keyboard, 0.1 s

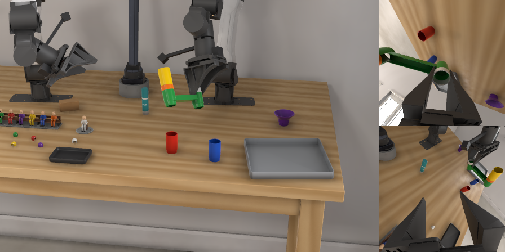R -285 567 1685, 79 59 15, 54 -57 -62, 75. L 17 632 1633, 9 85 -52, 54 40 74, 31. Camera 768, 0 41 91, 100 0 0

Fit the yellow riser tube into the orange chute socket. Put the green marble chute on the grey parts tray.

R> a1 w1 L> d7 r1 s8 i1 q3 j1 x10
